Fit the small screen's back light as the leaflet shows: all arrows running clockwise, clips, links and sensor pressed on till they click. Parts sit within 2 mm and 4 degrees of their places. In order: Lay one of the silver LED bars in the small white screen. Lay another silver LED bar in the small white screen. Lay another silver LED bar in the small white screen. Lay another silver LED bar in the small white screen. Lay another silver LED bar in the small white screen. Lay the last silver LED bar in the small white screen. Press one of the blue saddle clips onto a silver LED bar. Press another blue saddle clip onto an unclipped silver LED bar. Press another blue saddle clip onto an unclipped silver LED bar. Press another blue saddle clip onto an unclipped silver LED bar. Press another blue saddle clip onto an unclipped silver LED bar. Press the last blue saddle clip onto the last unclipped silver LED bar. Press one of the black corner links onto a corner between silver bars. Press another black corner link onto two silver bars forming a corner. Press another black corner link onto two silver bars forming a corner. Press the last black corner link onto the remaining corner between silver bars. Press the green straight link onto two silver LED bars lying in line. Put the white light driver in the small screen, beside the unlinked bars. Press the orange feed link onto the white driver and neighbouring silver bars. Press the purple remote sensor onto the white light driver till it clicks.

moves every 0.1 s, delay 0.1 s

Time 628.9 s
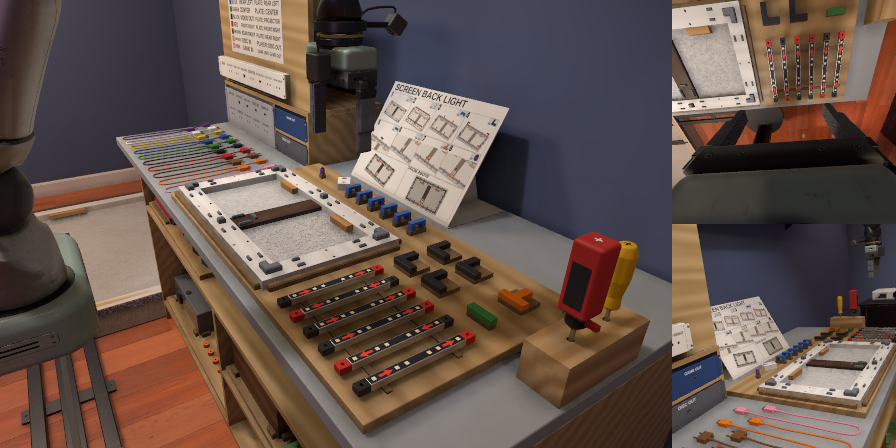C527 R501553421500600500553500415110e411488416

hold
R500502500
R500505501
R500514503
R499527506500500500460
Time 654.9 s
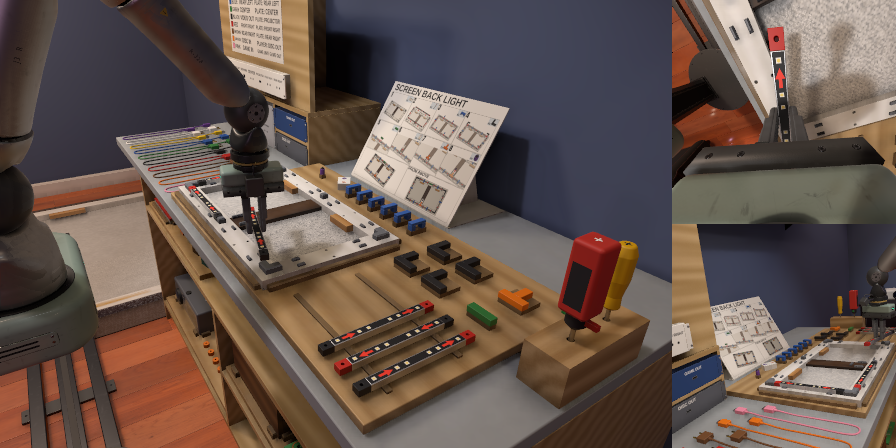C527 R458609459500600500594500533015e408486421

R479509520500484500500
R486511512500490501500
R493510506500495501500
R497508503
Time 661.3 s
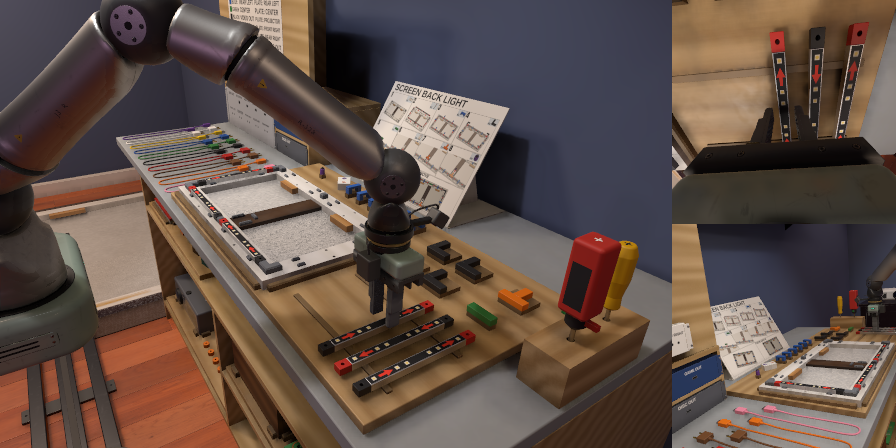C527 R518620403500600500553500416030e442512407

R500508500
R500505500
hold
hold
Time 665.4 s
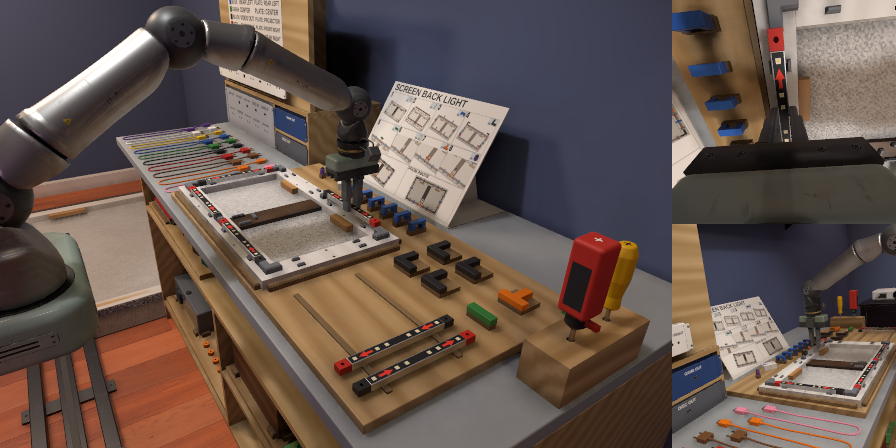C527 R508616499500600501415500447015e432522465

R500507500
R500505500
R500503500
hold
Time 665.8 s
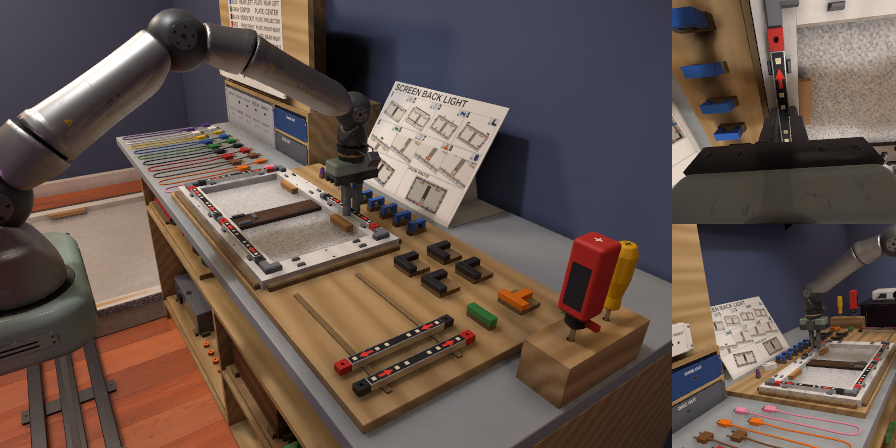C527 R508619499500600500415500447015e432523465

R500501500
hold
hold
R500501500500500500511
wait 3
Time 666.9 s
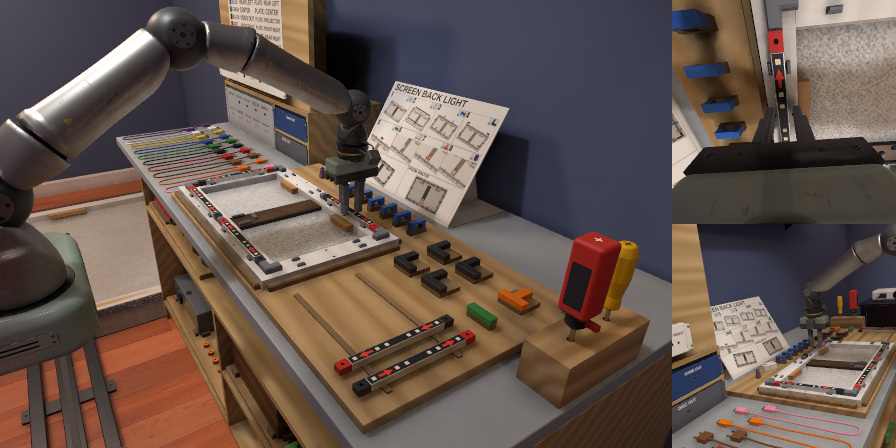C527 R508617499500600500416500446026e432522465

R505485467500487500500
R506489455500481500500
R508492446500477500504
R508493442500475500500
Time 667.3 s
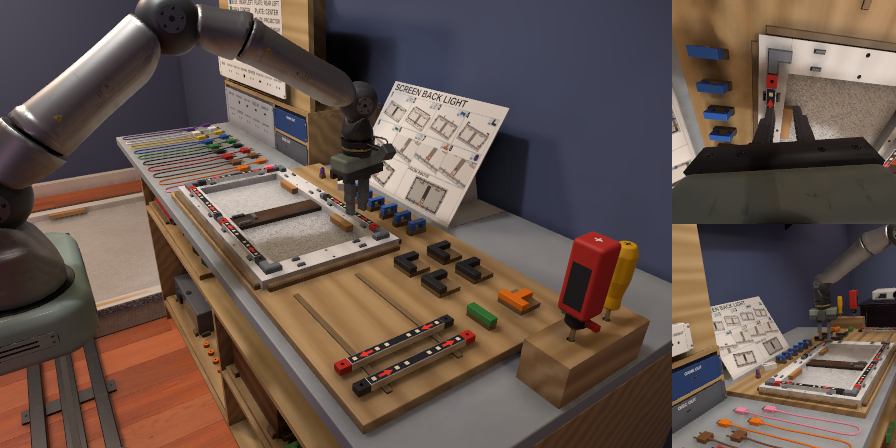C527 R510611482500600501431501428026e432515456

R508495440499475501500
R509496440499475501500
R509497440500474500500
R509498440500474500500
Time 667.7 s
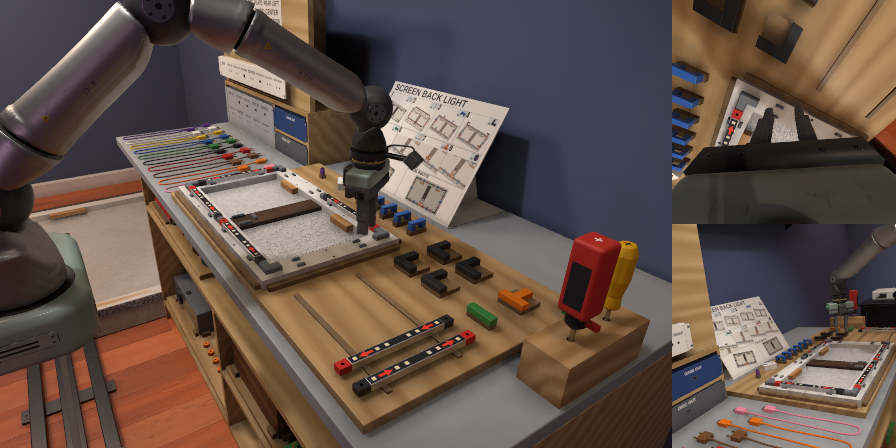C527 R515608456500600500463500407030e435510442

R509500440500475500500
R509502440500475500500
R508503440500475500500
R509504440499474500500
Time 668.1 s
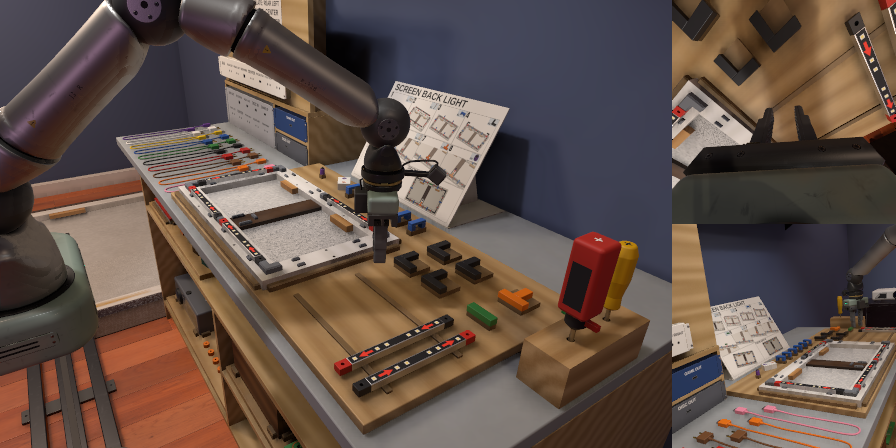C527 R519609429500600500502500400030e438508427

R509506441500475500500
R508507443500476500500
R507508449500479500500
R506510460500482500500
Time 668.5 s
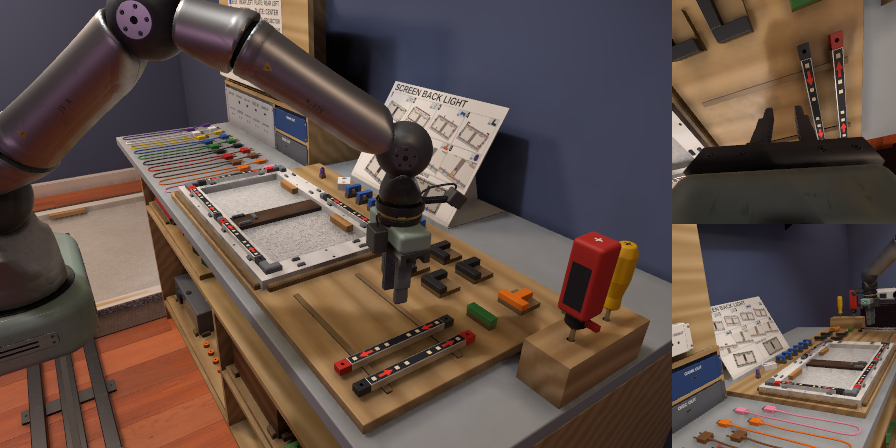C527 R522611404500600500538500408030e442511412

R504512471500487499500
R503511483500493499500
R501507492499497500500
R501504497
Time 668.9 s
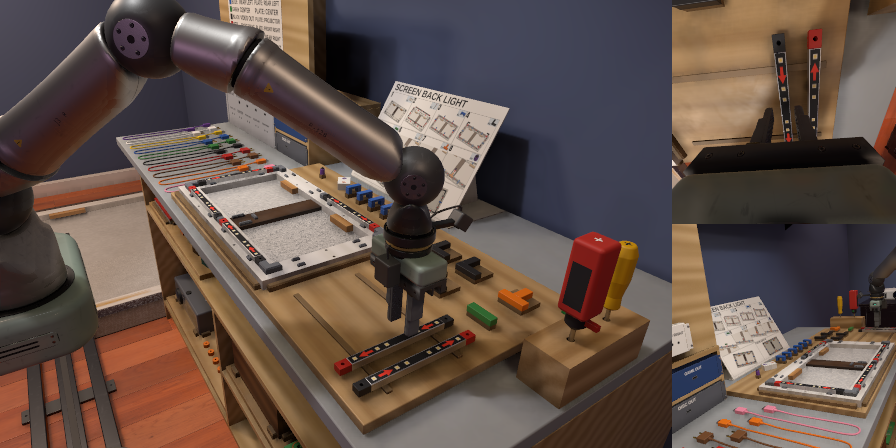C527 R524616393500600500553500415030e444516403

R500502500
hold
hold
hold
hold
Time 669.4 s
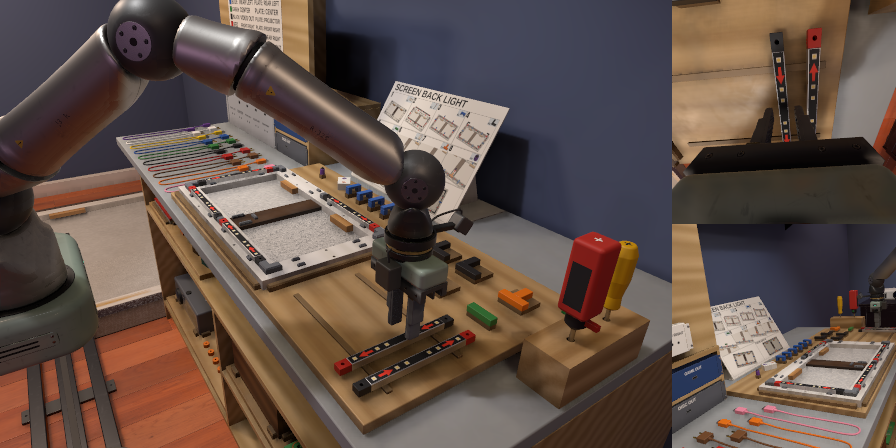C527 R524617393500600500553500415030e445516403

hold
R500503500
R500506500
R500510500
R499511500
R499510500e502504495
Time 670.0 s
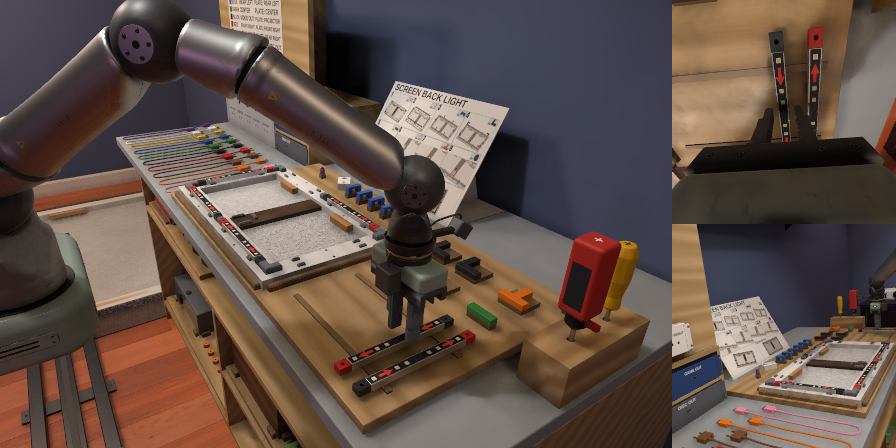C527 R524619393500600500553500415030e445517403

R500508500
R501505500
R500502501
hold
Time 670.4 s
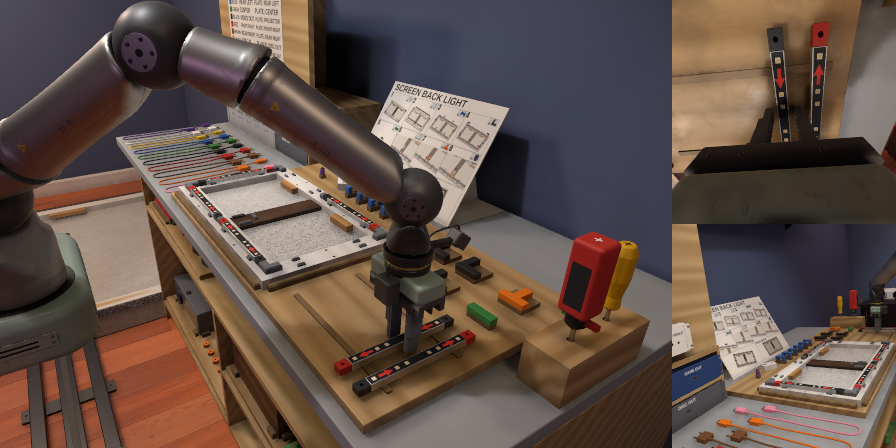C527 R524623393500600500553500415030e446519402

R500500500501500500500
R500500500501500500470
R500500499500500500500
R500500500
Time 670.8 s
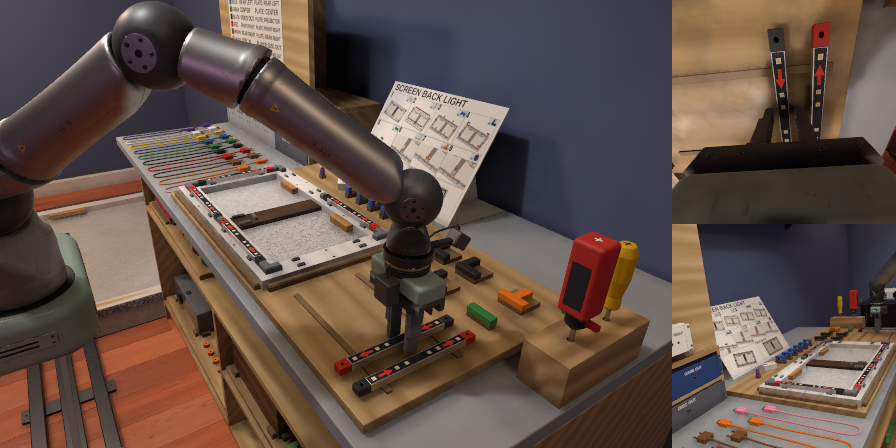C527 R524623393500600501553500415030e446519402

hold
hold
hold
R499492503
R496484509
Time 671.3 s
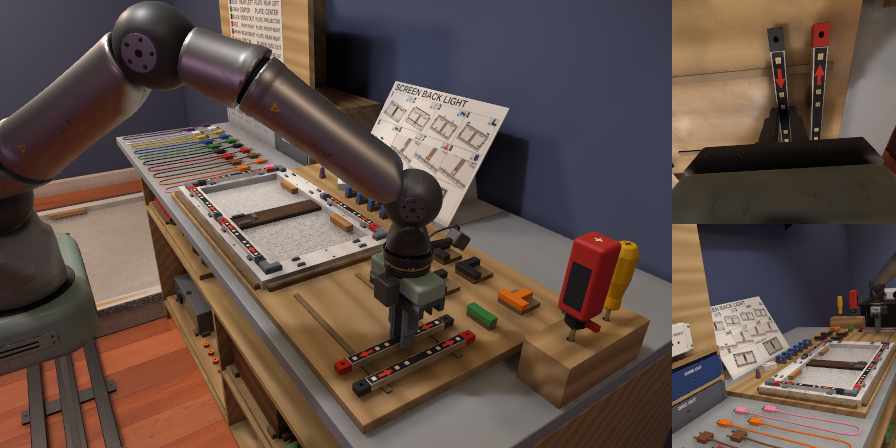C527 R524623393500600500553500415015e446519402

R491477523
R486476536
R481481549
R477489557
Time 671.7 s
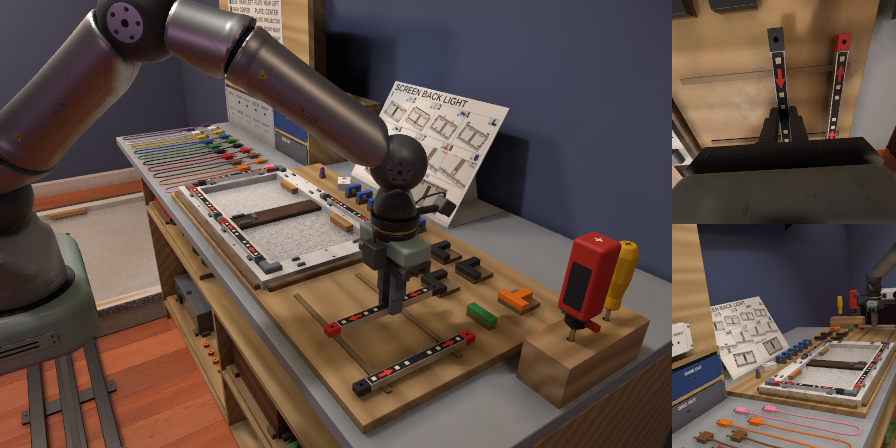C527 R519613405500600500553500415015e441511407

R475494561
R475497560
R476500559
R478502558
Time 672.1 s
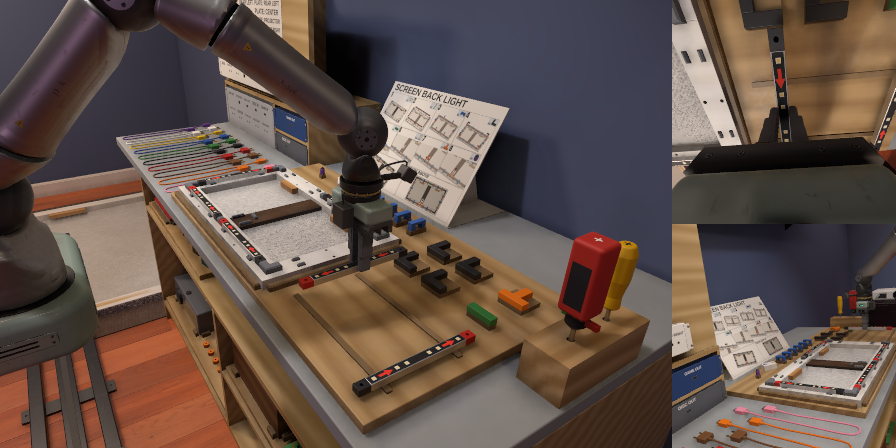C527 R508611431500600500553500415015e434503419

R480503551
R483505543
R487506531
R491506521
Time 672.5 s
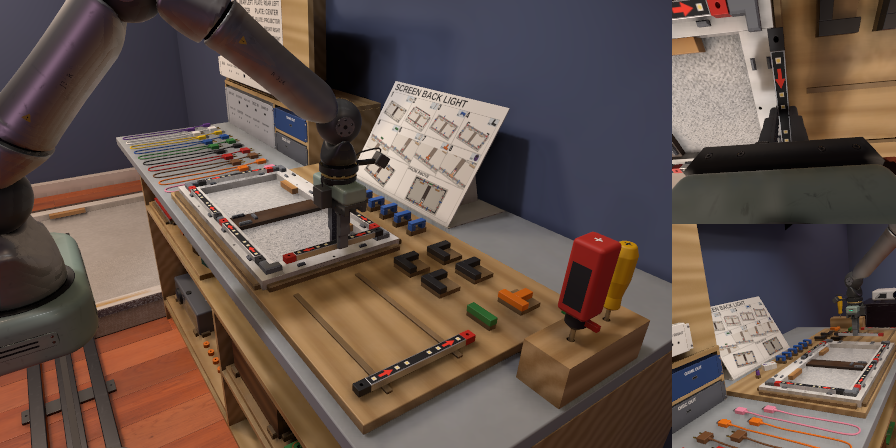C527 R500613452500600500553500415015e430501429

R496505511
R498505505
R500503501
R500501500
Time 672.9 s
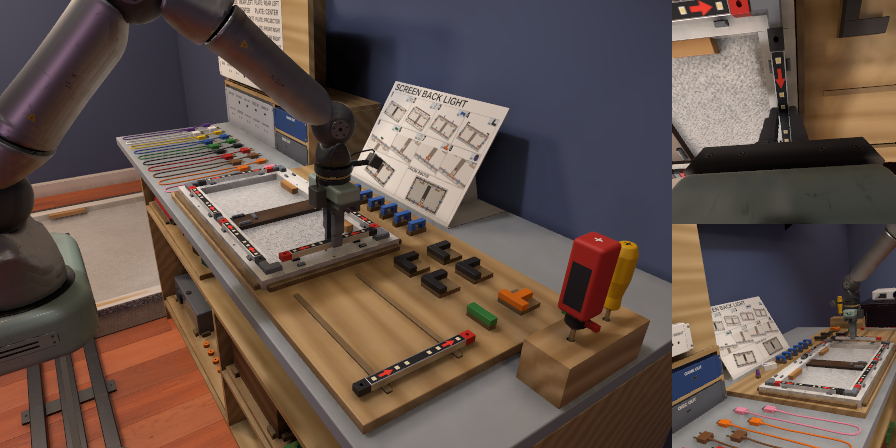C527 R498615456500600500553500415015e430502432

hold
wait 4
R500501500
R500503499
R500506499
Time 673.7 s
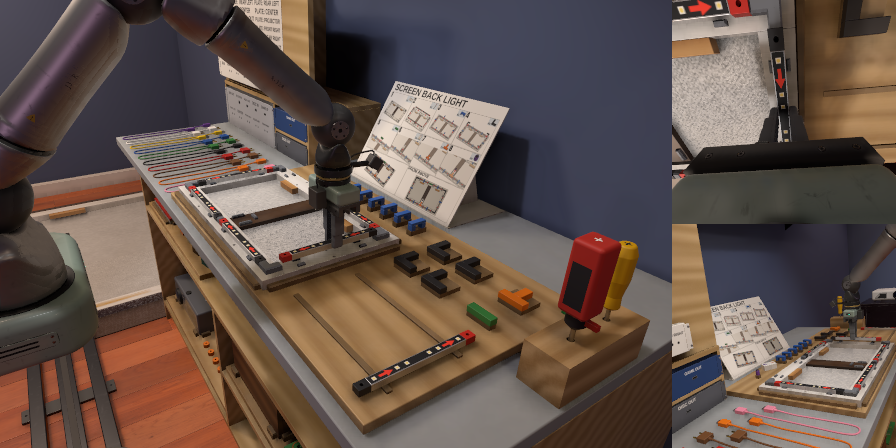C527 R498615456500600500553500415015e430502432

R500507500
R500506500
R500505500
R500504500500500499500
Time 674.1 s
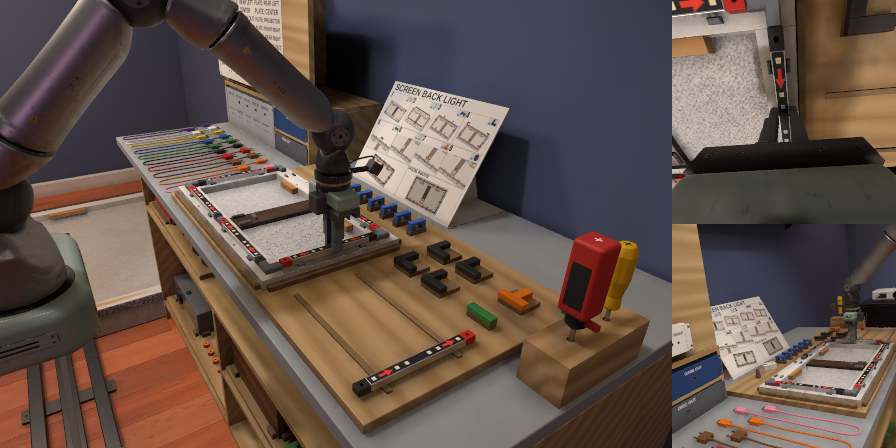C527 R498618456500600500553500415015e431503432

R500503500
hold
hold
R500501500500500500511
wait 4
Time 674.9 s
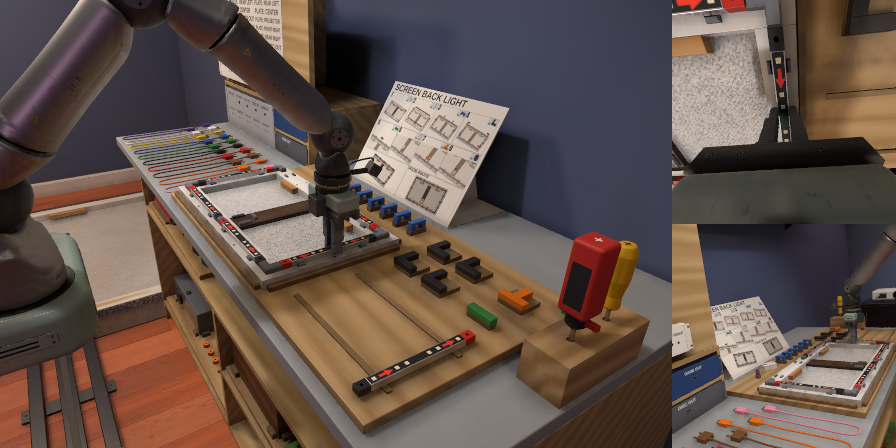C527 R498619456501600500553500415015e431503432

hold
R500496499
R501490498
R504485491
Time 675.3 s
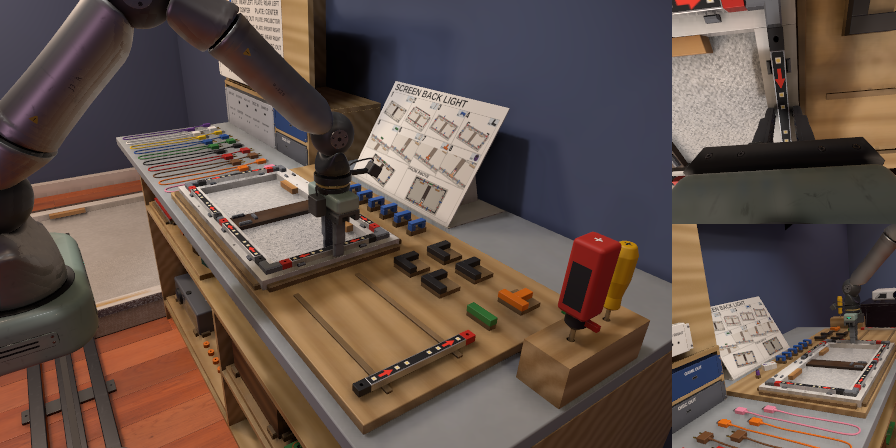C527 R498619456501600500553500415026e431503432

R509483481
R514484467
R520489455
R523493447500500500504
